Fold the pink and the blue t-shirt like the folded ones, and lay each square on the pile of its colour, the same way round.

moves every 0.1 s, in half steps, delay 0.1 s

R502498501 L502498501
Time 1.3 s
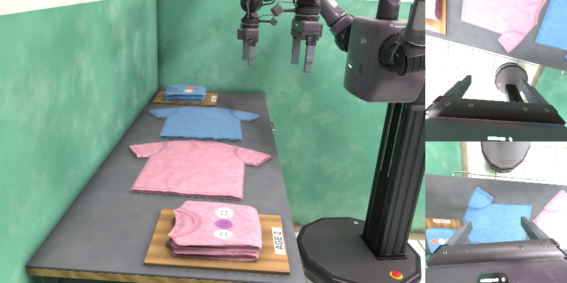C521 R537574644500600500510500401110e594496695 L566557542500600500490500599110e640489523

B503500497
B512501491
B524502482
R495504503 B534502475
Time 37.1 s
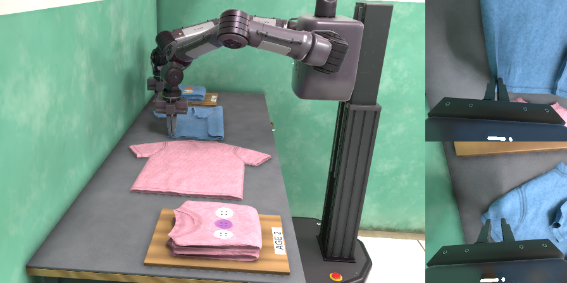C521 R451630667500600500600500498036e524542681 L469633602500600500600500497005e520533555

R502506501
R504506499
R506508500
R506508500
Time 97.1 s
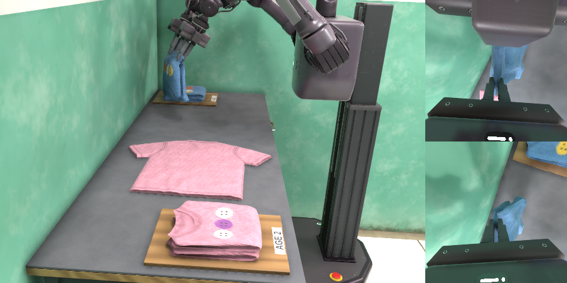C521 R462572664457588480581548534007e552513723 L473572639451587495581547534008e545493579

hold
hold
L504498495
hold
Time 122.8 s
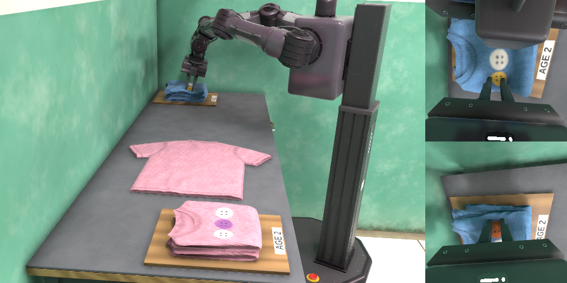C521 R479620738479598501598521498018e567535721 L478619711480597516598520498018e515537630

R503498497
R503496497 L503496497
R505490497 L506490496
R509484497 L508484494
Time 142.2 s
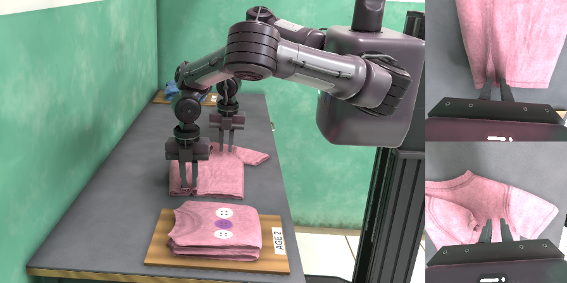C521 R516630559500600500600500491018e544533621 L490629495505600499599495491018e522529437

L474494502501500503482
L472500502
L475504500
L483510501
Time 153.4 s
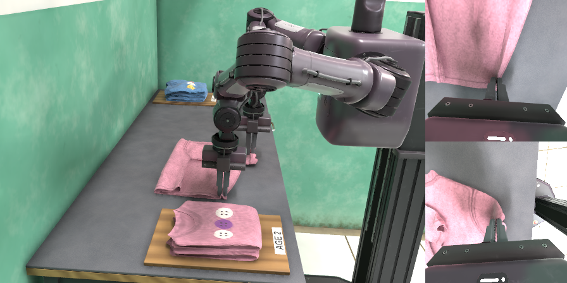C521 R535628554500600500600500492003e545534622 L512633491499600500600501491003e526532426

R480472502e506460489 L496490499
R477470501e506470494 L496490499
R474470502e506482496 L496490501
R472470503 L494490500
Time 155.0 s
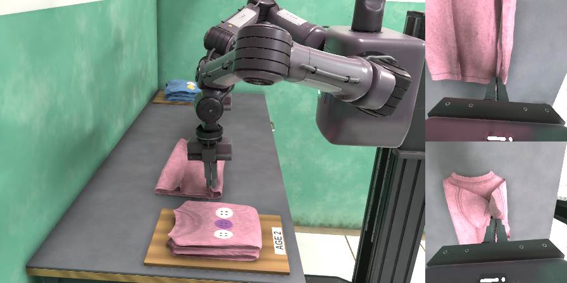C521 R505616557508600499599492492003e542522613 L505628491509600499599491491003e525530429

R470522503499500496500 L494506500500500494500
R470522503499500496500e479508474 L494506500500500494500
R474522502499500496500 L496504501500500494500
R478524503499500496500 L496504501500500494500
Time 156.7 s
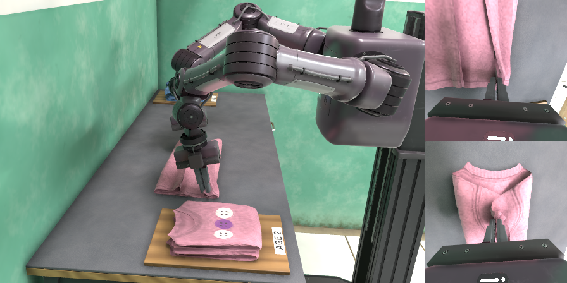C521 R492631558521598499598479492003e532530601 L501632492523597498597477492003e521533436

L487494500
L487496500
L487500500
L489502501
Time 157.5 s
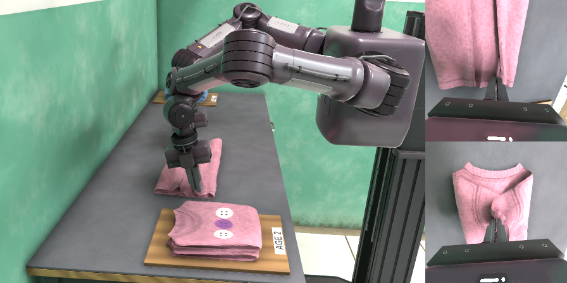C521 R492631558521598499598479492003e532530601 L496632492523597498597476492003e520533439

hold
R502500501498502499515 L502498501500500500513
L500500500
R498500499 L497500501
R494500500 L496500501
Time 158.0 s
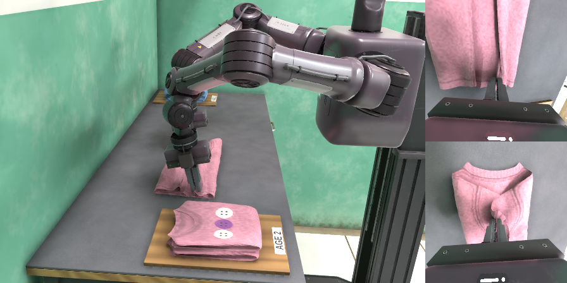C521 R492631558521598497597479491003e532530601 L495632492524597498597476492016e520533439

R489502501502500501500 L494498500499500502500
R487500502501500504500 L496498501501500504500
R485498501500500506500 L496498499501500509500
R485498501500500506500 L496498499501500511500
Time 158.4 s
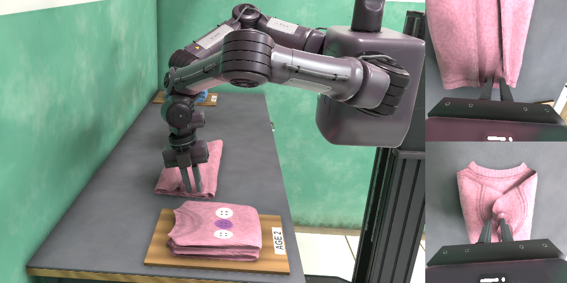C521 R489631558519598498598481491018e531531600 L494632492521598498597479492016e520533438

R485500501502500507500 L496500501501500511500
R485500501501500509500 L496500501501500511500
R483500501501500509500 L496498501501500511500e503492497
R483498501499500508500 L497498501501500511500
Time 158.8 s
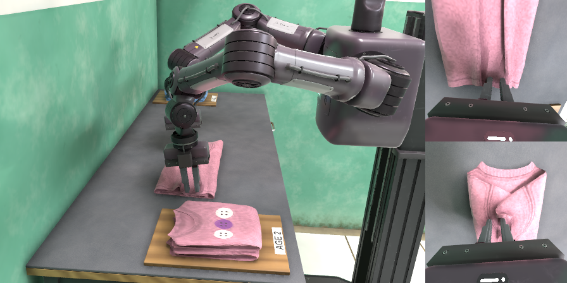C521 R485631559514599499599486491018e531531600 L492632493513599499599487491016e521532436

R482498503499500508500 L496500499501500511500
R480500502501500509500 L496500501502500513500
R480500502501500509500 L496498501502500513500
R482500503501500509500 L496498501501500511500
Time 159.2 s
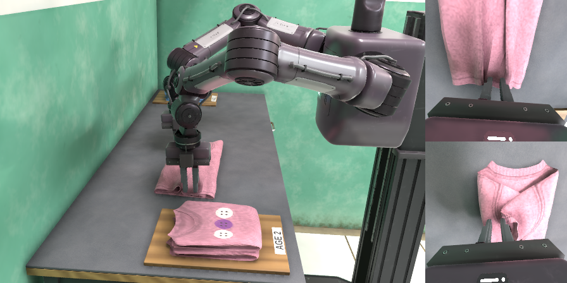C521 R480631559508600499599492491018e531531600 L491632493504600500600496491016e522531434

R482500503501500509500e498498493 L496498501501500511500
R485500501499500508500e497496491 L496498501501500511500
R485498500500500506500e497500495 L496498499501500511500
R487498502502500507500 L496498499501500511500
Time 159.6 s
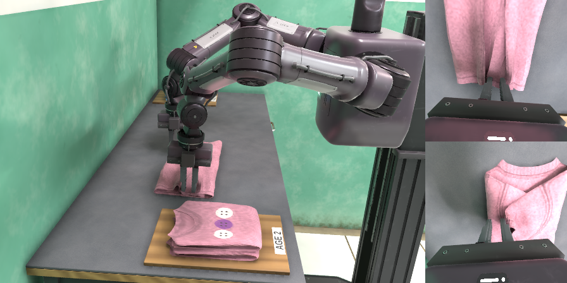C521 R476632559502600499600498491018e531530599 L490632493497600500600503491016e523531433

R487498500500500506500 L498498499501500509500
R489496501500500506500 L497496501500500506500
R491486501 L496486501
R493476502 L494476500
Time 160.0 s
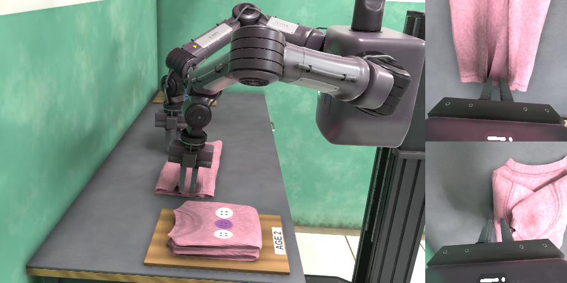C521 R473631560497600500600503491018e531530599 L488631493490599500599510491016e523530431

R496480501 L496480501
hold
hold
hold
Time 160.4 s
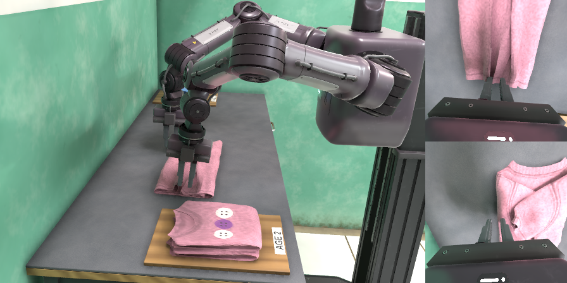C521 R472628560497600500600503491018e531529599 L487628493490599500599510491016e524529431

R503492490500490500503 L513496500502488501503
R502486480500478500505 L521490500504476501506
R504482474500472500500 L523488501504474501500
R505484472501472498507 L524488504503474499510
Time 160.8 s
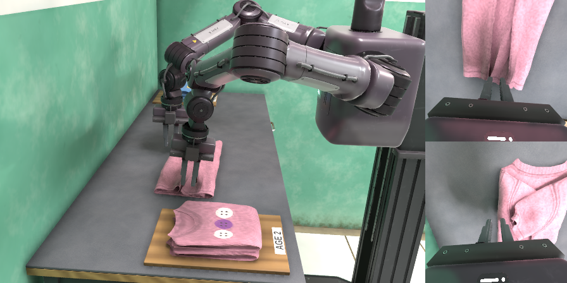C521 R472626557497600500600503502019e531528598 L490627493489599501599511503019e524529430

R503486472501470498500 L524490504503470499500
R503486472500470500503 L522490503504470499503
R504486470498470499500 L521490500504470499500e504498495
R504486468499468497503 L520492502504470499504
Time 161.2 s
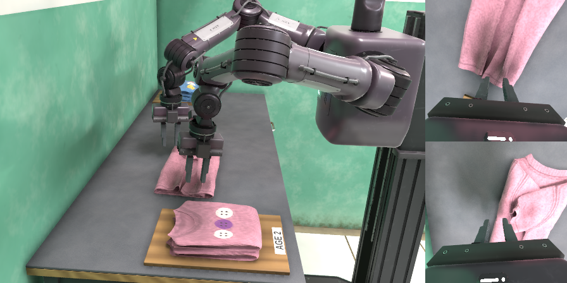C521 R472623551498600499597502525028e530525593 L495625494490599501596509525029e525530428

R503488465500468500500e495486463 L520492504504468499500
R503490463500468500503e495488463 L518494502503468499503
R504492461500468500500 L515496500503468499500
R503496465500470500500 L512498502504470499500
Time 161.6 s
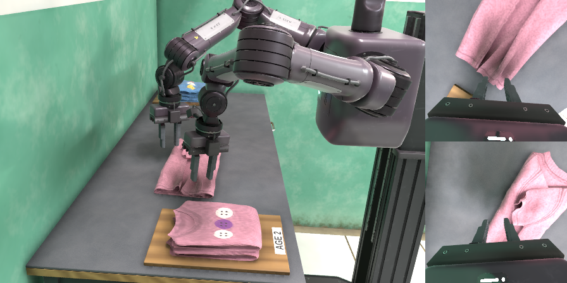C521 R472621542499600499587501548034e529522587 L499624494490600501587508548036e525530427

R502496480500480500500 L508498502503482499500e503484505
L504498501500494500500e505460518
Le506456521
Le507456523
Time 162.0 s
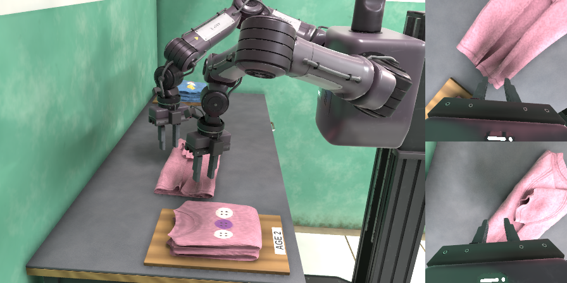C521 R472620538500600499581501559034e529522583 L499624494490599502581507559036e526526428

R503500490500492500500 L504500499502494501500e507468517
R503500472501478498500 L506500500503480499500
R504500455501470498500 L508500501504470499500
R503500446498466499500 L509502499504468499500
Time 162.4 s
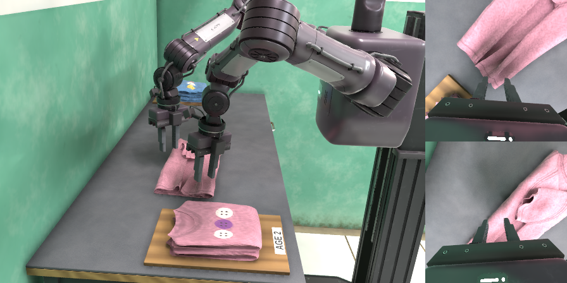C521 R472621535501600499574500567034e528522580 L500624495490600502574506567036e528519431

R504502442498464499500 L509502499504468499500
R504504441500466500500 L508502501504468499500
R503506438500466500500 L506502500504468499500
R503506438500466500500e494528441 L504502499503468499500
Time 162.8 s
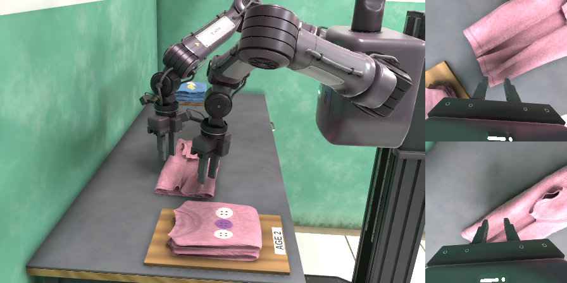C521 R473622519502600499550500586034e527523566 L502625494490599503553503585036e527523428

R504508441500466500500e494534446 L504502499503468499500
R505508447498466499500e498532449 L504504501504470501500
R505508453498466499500e500532448 L504504501504476501500
R504508461500468500500e503530453 L503504503502484501500
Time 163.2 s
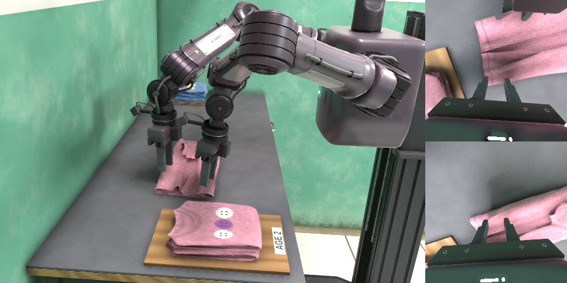C521 R473624507503600499526500597034e527529555 L502626494490599504532500595036e527525427

R504508470500472500500e504524461 L503504503500492500500
R504510480498478499500e501526471 L503506503
R504510487500488500500 L501508503
R505512491500496500500 L502510501
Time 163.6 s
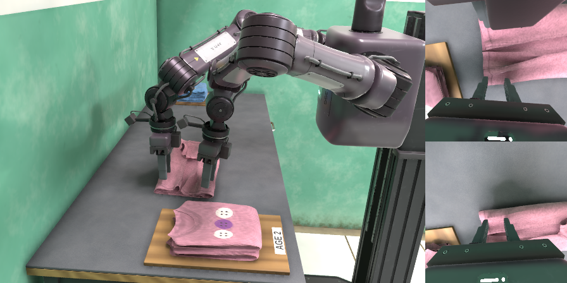C521 R473626501504600500509500600034e528534549 L502627494490599503529500596036e526526428

R504512493 L502510501
R506512494 L502510501
R506514496 L501510503e497498510
R504514499 L501510503e498492514
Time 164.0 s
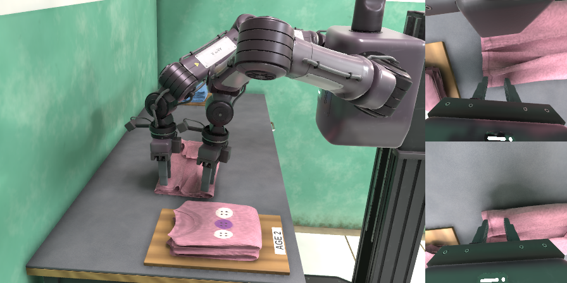C521 R474630499504600500509500600034e528536547 L502630494490599503529500596036e526526429

R504508501 L502506501e498496508
R504502501
L504500501
hold
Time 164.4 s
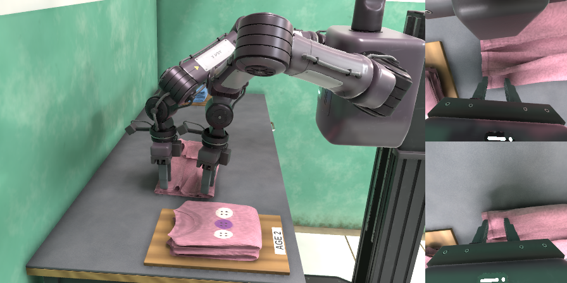C521 R474631499504600500509500600034e528537547 L502631494490599503529500596036e526525429

hold
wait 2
R504498506 L501498503
hold
hold
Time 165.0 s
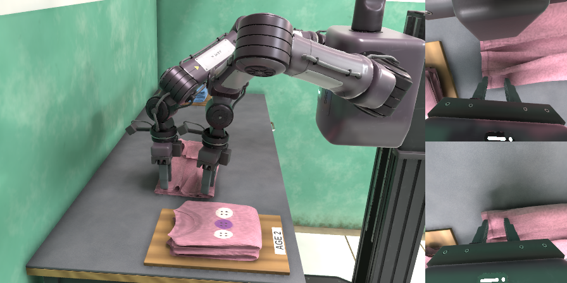C521 R474631499504600500509500600034e527537547 L502631494490599503529500596036e526525430

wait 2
R503502503 L501500503
R503504503 L501504503
R503506503 L501506503
R504506501 L501504503
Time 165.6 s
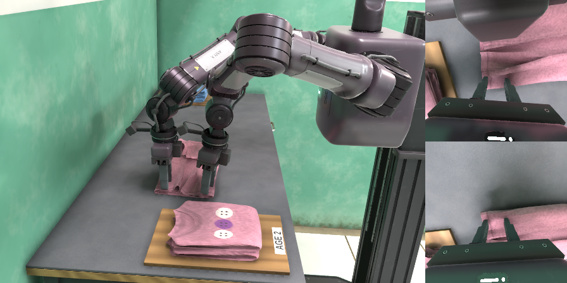C521 R474632499504600500509500600034e527537547 L502632494490599503529500596036e525526430

R504506501 L502504501
R503506503 L502506501
R503506503 L501506503
R503506503 L501504503
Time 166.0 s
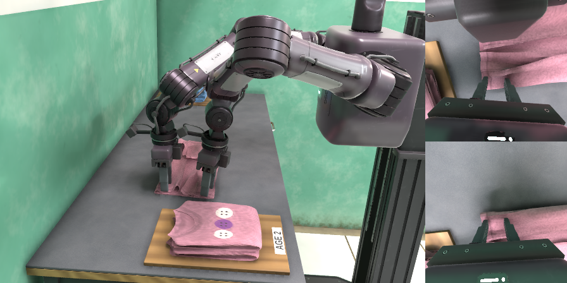C521 R474633499503600500509500600034e527538547 L502633494489599503529500596036e525527430

R503508503 L502506501
L501506503
L501506503
hold
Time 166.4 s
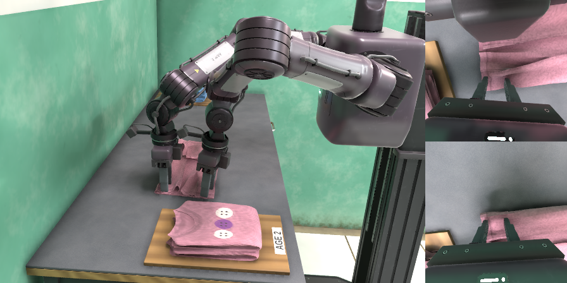C521 R474633499503600500509500600034e527538547 L502634494489599503529500596036e525527431

hold
R503506503500500500497 L502506501501500498495
hold
hold
L501504503
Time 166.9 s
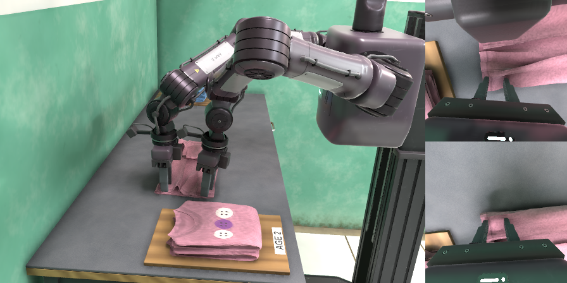C521 R474633499503600499509500600032e527538547 L502634494489599503529500596032e525527431

hold
hold
R503506503501500498494 L501504503500500500495
hold
hold
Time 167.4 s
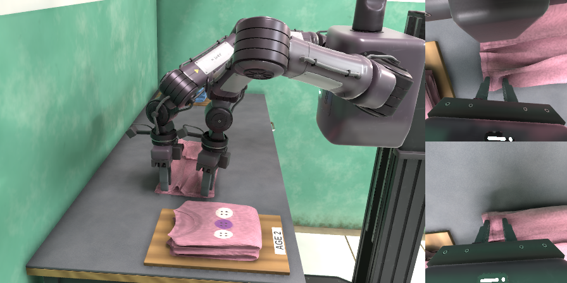C521 R474633499504600499509500600027e527539547 L502634494489599503529501596028e524527431

hold
R504506506500500500494 L503504503502500501494
L503504505
L503504505501500498500
hold
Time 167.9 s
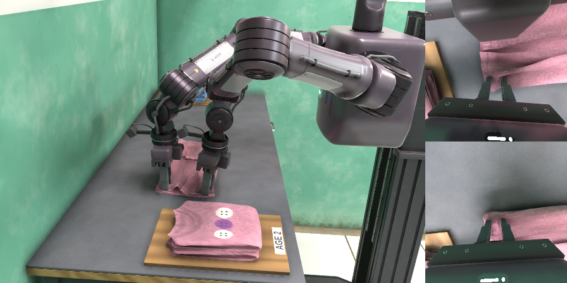C521 R474633499503600499509500600022e527538547 L502634495489599503529500596022e524527431

R504506506500500500495 L501504503500500500495
hold
L503506503
hold
